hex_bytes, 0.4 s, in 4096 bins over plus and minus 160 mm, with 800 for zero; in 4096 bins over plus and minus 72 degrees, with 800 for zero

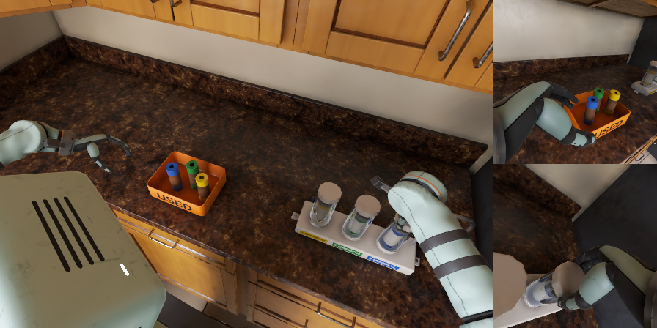R 390 607 337, 0 100 0, 91 0 41, 49, tips 8 8 104, 20 70 105, 3 70 105. L -345 602 513, 65 66 -37, -50 0 -87, 56, tips 13 -5 104, 18 -74 105, 3 -73 105. Base. Camera 777, 1 77 64, 100 -1 0

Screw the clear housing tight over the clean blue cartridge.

7FB7FF7FF80080080081E78A6728638219038327FB87E8198048018028008008004E1800800800800800800800800800800800802
